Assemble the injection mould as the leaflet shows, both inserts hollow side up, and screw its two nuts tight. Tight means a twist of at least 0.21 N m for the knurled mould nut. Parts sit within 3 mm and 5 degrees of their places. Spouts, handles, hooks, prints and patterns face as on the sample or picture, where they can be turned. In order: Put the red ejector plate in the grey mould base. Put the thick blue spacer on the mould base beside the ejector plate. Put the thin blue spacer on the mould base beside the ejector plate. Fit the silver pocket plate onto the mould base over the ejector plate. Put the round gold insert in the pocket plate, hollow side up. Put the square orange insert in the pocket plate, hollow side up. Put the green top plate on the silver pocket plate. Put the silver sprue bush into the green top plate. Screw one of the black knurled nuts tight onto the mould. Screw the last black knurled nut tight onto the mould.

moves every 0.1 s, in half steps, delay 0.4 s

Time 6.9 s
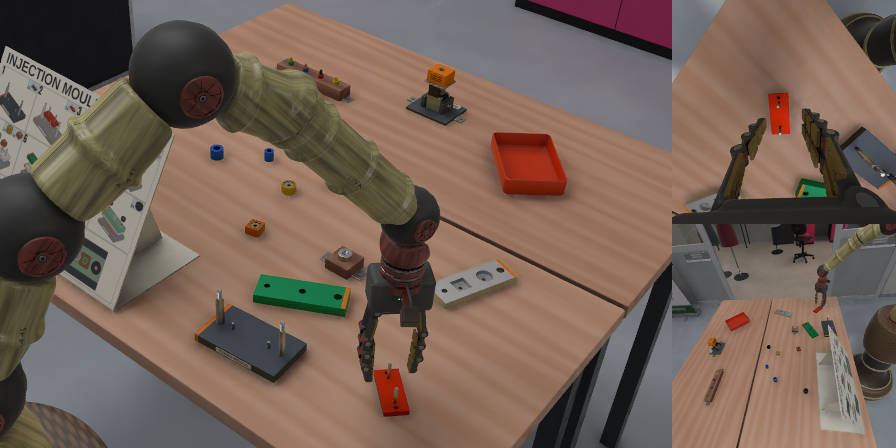C538 R537756501500600500401500487058e468617462

R498530497
R496514498
hold
hold
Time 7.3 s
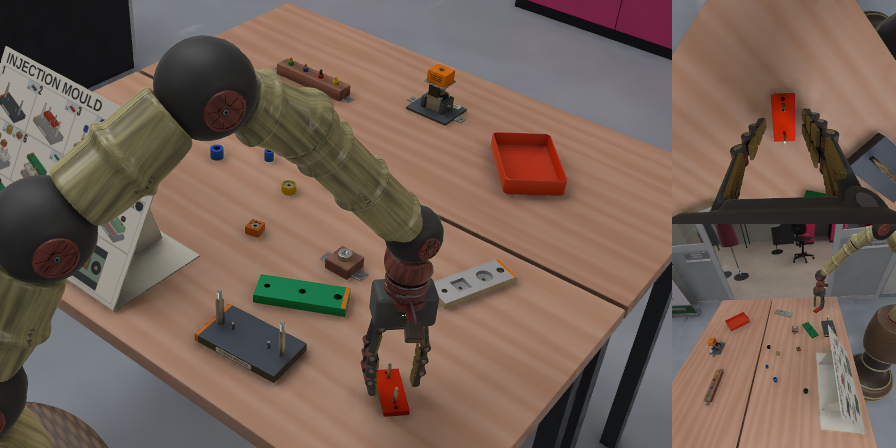C538 R540766502500600500401499486058e473623465

R499498498500500500460
R499498498500500500460
R499498498500500500460
hold
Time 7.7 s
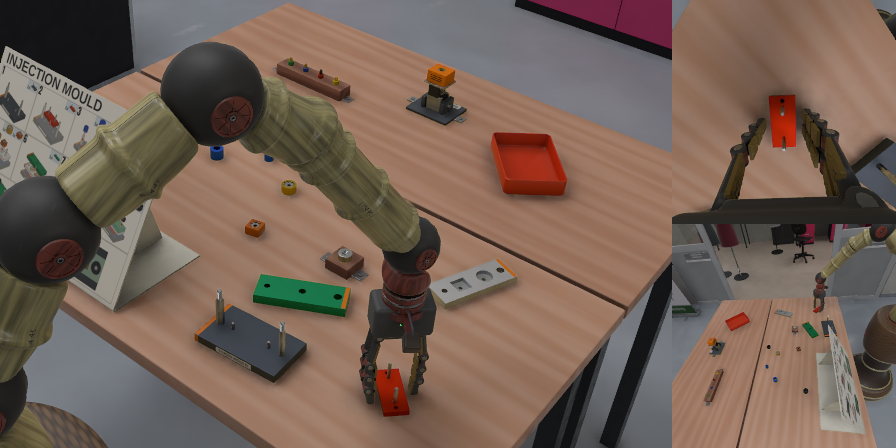C538 R539769502500600500401500486058e475625466

R499496498500500500460
R499496498500500500460
R499496498500500500460
hold
hold
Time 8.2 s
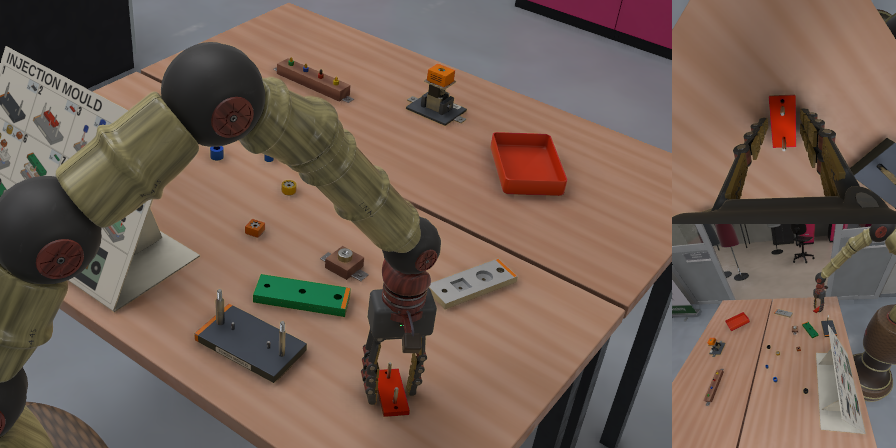C538 R539769502500600500401500486049e475625466

hold
hold
hold
R499492498
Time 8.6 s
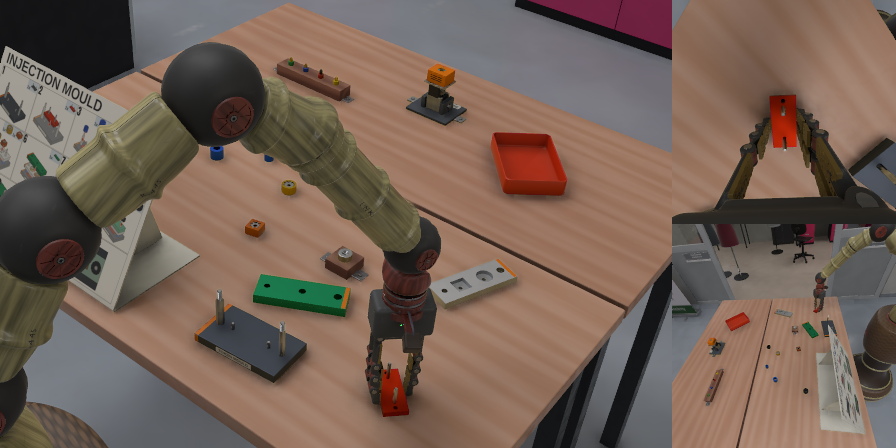C538 R539769502500600500401500486040e475625466

R499486498
R496472501502498499500
R490458503500496500500
R474442509500490500500
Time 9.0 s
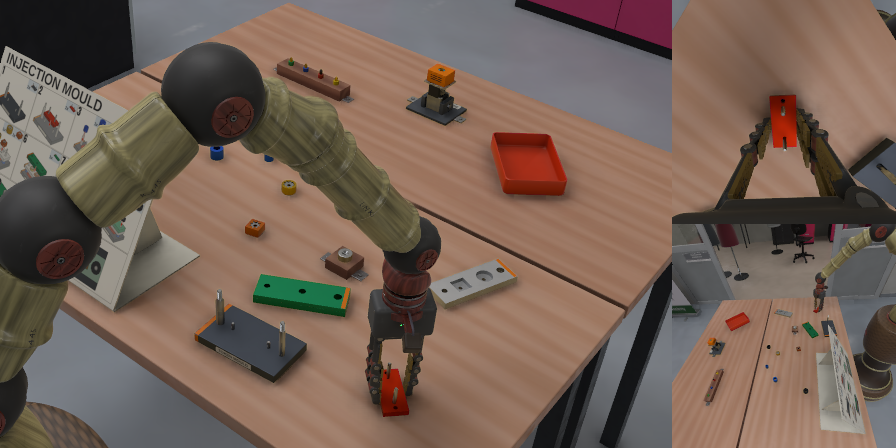C538 R539769502500600500401500486039e475625466

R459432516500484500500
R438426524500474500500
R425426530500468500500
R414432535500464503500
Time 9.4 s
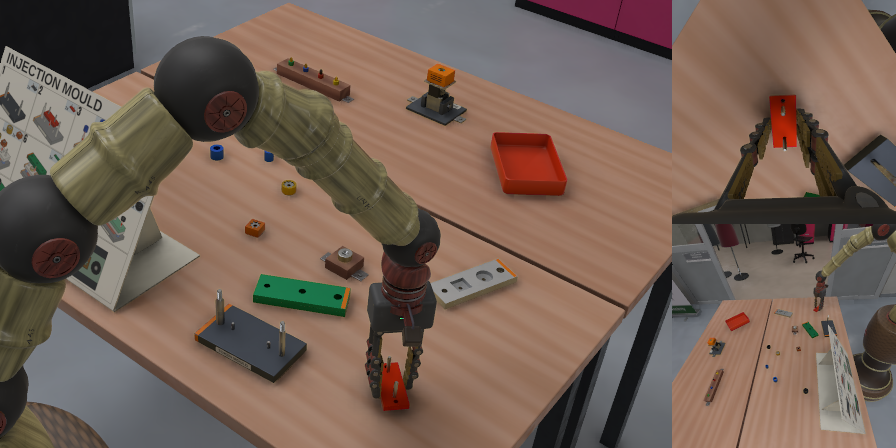C538 R539766502500600500401500485039e473622465

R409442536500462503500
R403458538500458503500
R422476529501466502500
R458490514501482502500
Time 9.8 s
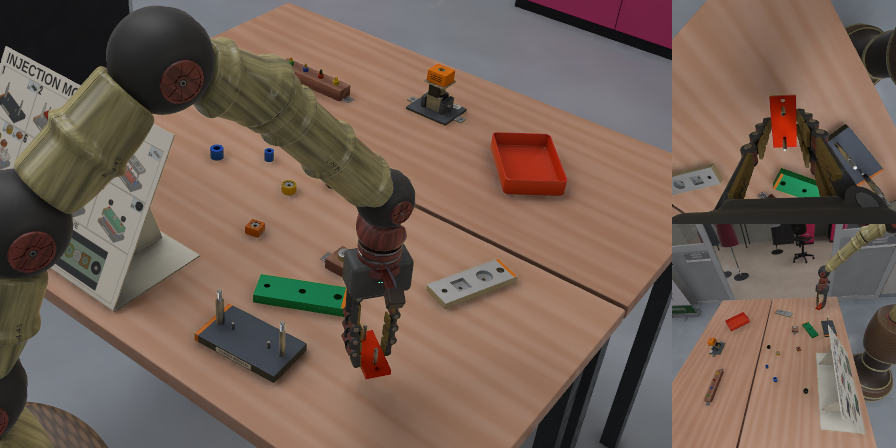C538 R527751507501600500405501468039e460613463

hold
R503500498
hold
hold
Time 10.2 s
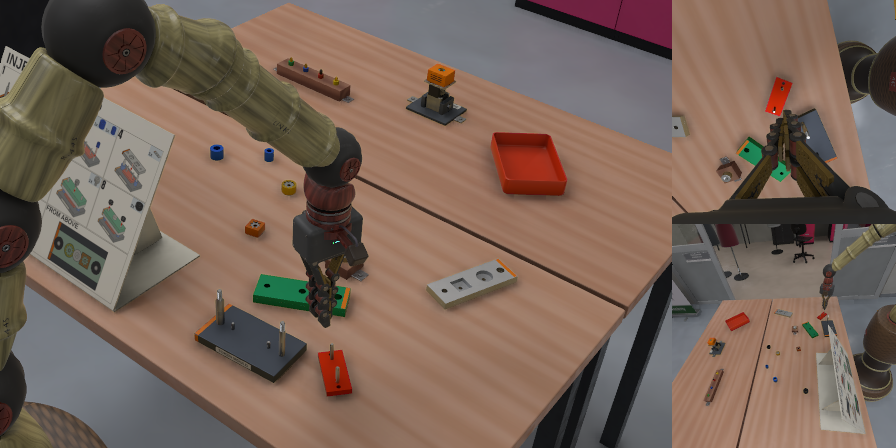C538 R509742514501600500417501445000e447606462

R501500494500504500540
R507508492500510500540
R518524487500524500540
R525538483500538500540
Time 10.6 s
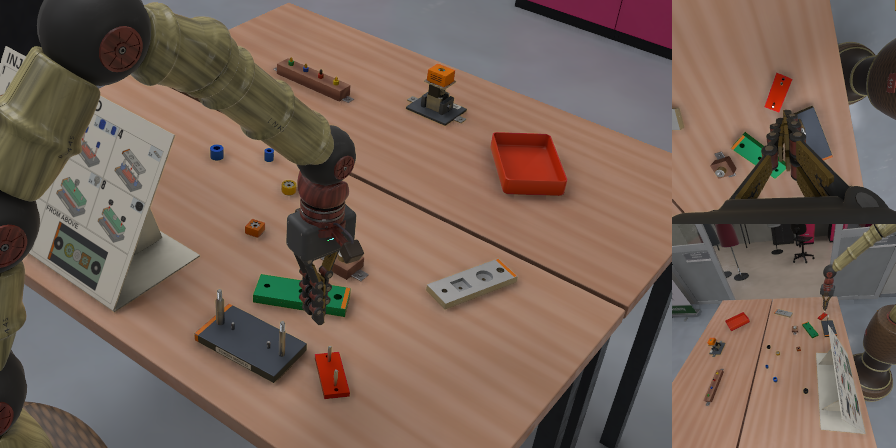C538 R508743515500600500418500443000e447606462

R529548478500546500540
R527548477500546500540
R521534482502534499540
R513518488500520497534
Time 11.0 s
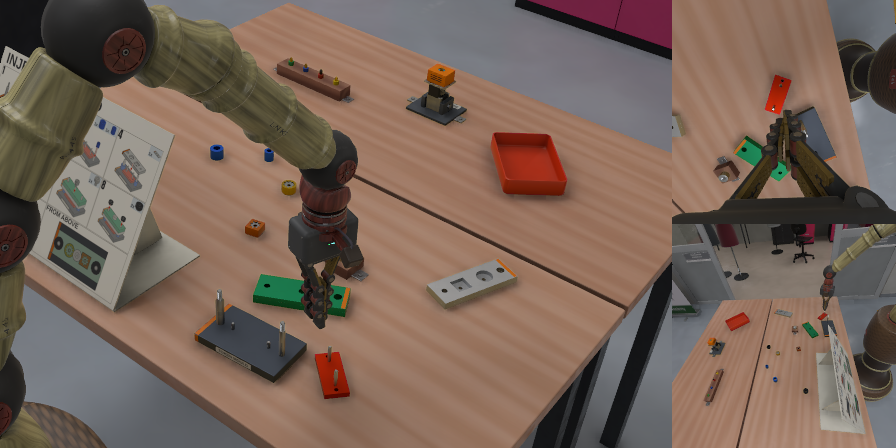C538 R510745514500600500414500450001e449607463

R505504494500510497500
hold
R499498498500500500500
R499498498
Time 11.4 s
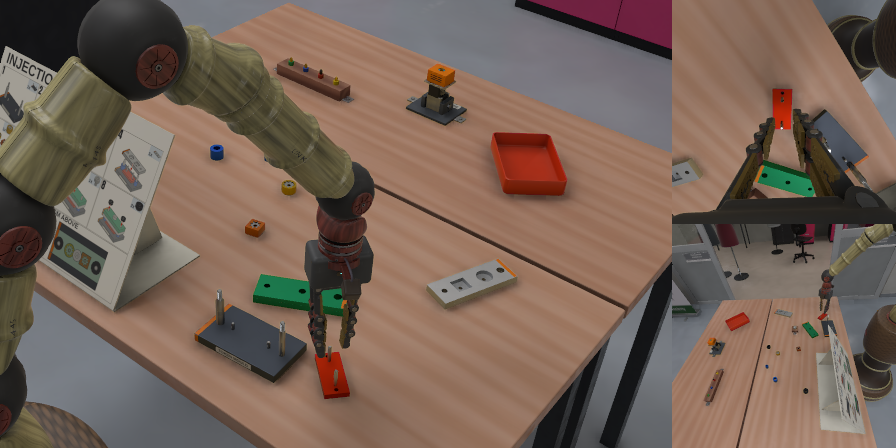C538 R515755510499600500403499477034e456612465

hold
hold
hold
hold
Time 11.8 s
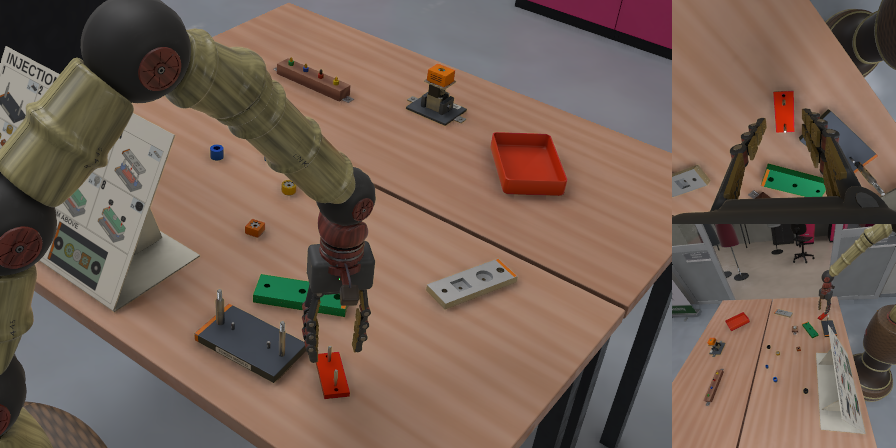C538 R516755510500600500402500482058e457612465

R499506498
R499518498
R498538497
R498548497
R498548497
R499538498500500500500
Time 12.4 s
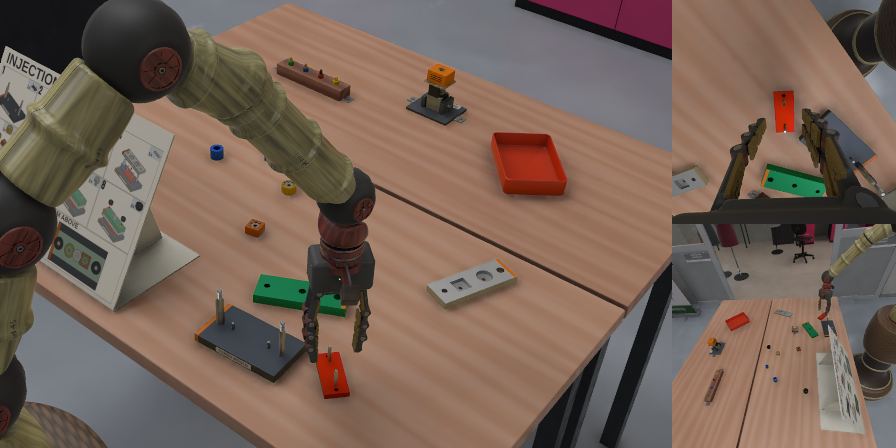C538 R516756510500600500402500481058e457613465

R498524497
R499512496
hold
R500498497
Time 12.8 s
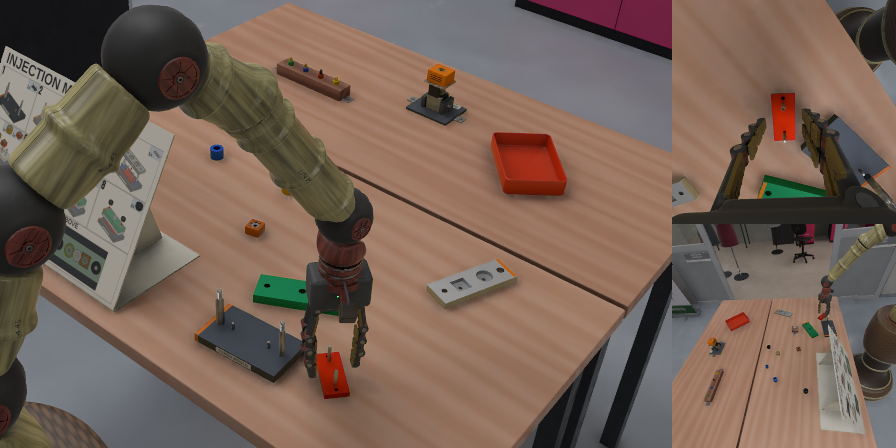C538 R516765510500600500402500481059e461617468

R499496498500500500460
R499496498500500500460
R499496498500500500460
hold
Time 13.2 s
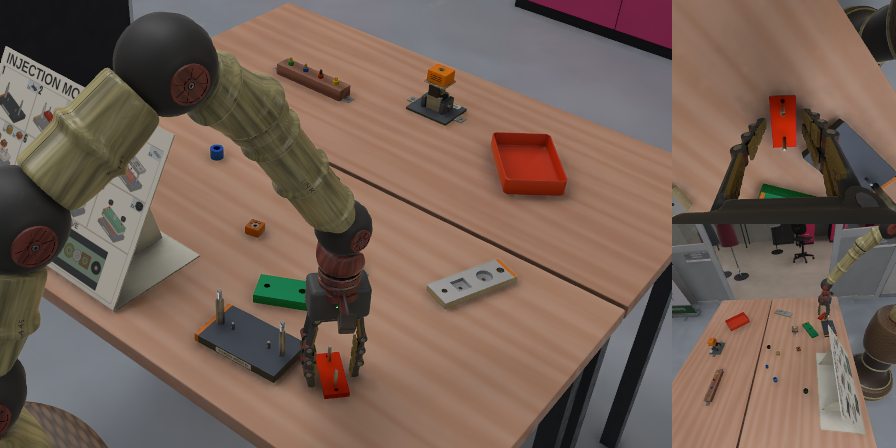C538 R516769510500600499402500481058e463619470

hold
hold
R500498497500500500460
R500498497500500500460
R499498498500500500490
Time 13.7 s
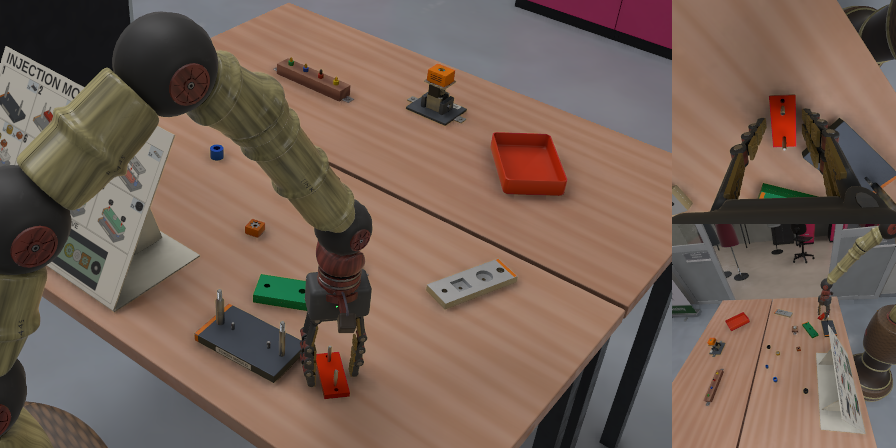C538 R516769510500600499402500481058e463619470

R499498498500500500490
R499498498500500500490
hold
hold
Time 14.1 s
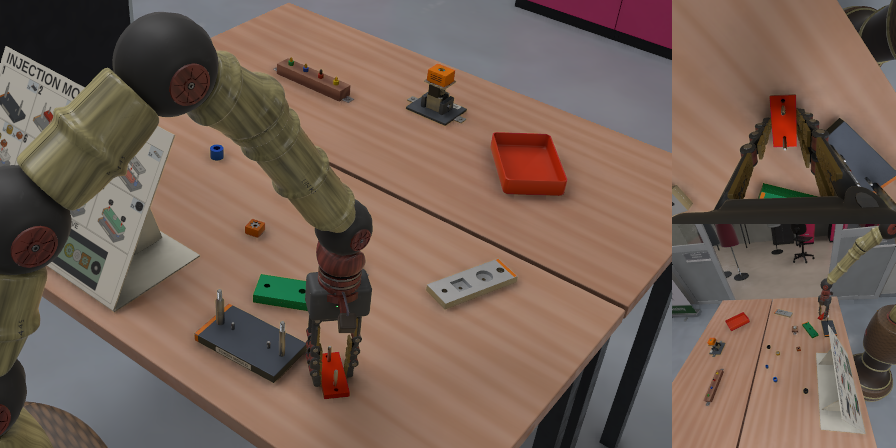C538 R516769510500600499402500481040e463619470

hold
hold
hold
R499494496
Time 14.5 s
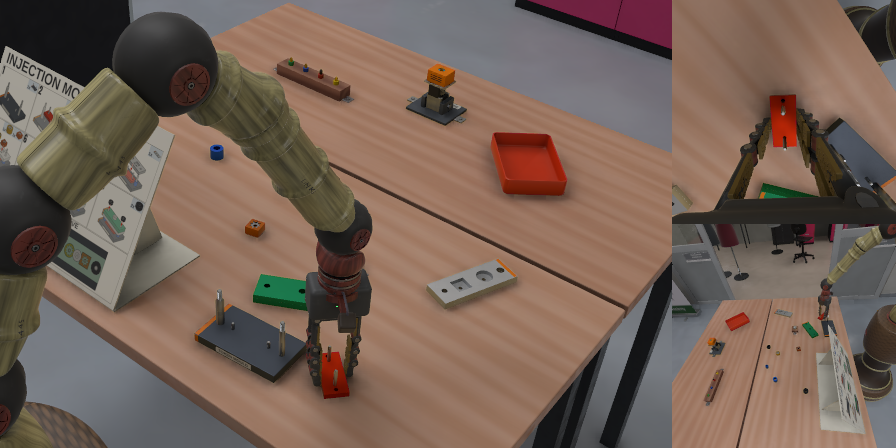C538 R516769510500600499402500481040e463619470

R500486497
R499472498
R497456500502498499500
R493436500500494500500
R488420504501490502500
R477410510501484502500
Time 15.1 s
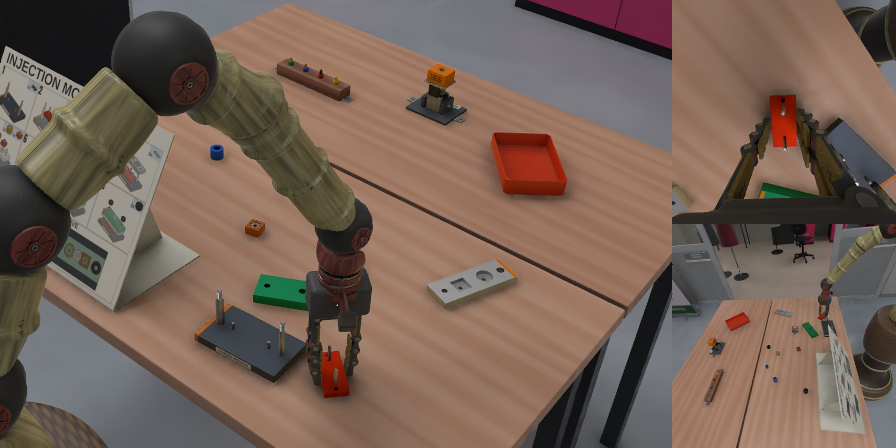C538 R516768510500600499402500481039e462619470

R468412514500478500500
R450428520500466500500
R432448529498454501500
R418470537500444503500
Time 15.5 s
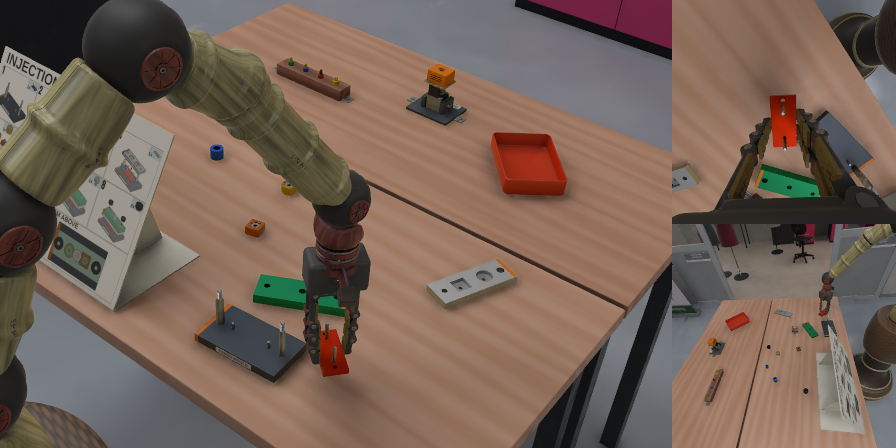C538 R514755511500600500403500476039e456613466

R409486542500438503500
R410498540501438502500
R421502535501446502500
R443508523501460502500
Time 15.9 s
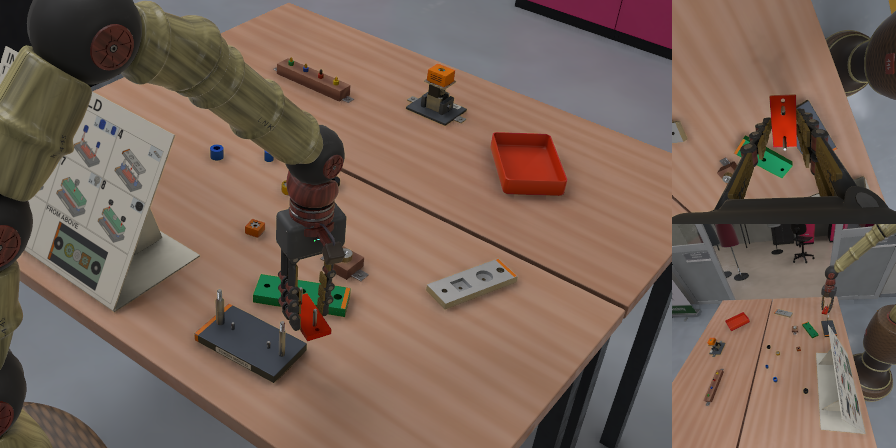C538 R503742516501600499412500452039e445606462

R464514512502474503500
R484512505
R496506498501496502500
R500500497
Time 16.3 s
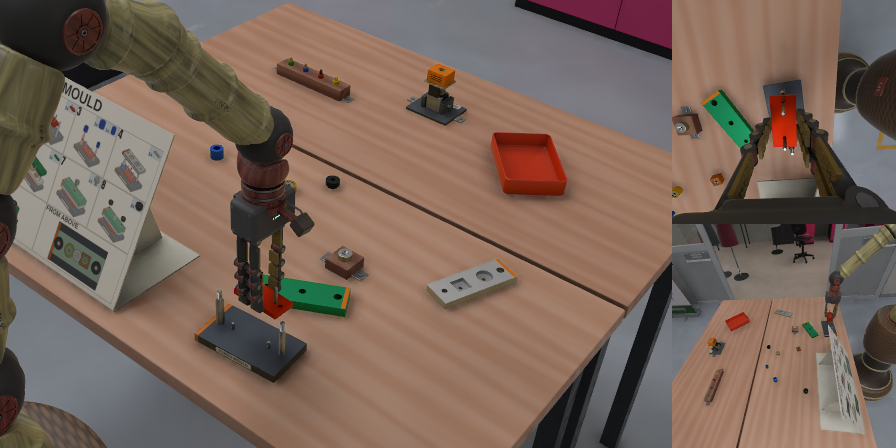C538 R487742524501600499436500423039e436604463

hold
hold
hold
hold
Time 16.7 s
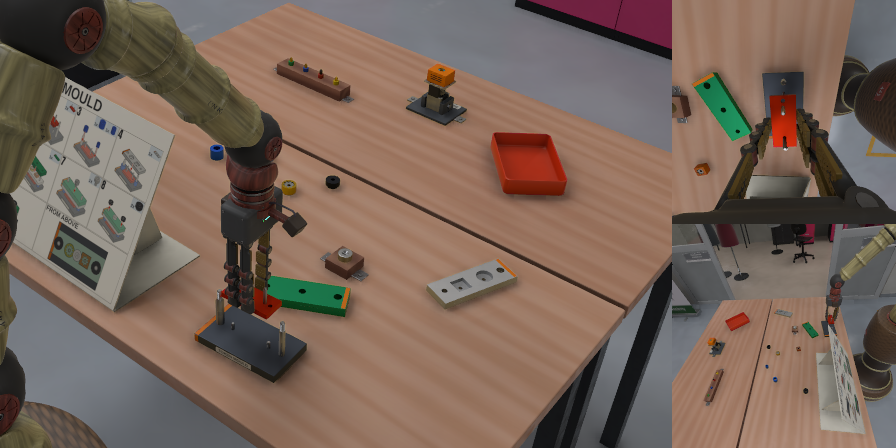C538 R482744526500600500445500416039e436604464

hold
hold
hold
R500496497
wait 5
R499504496
R498512494500502497500
R496532495
R498548497
R498558497
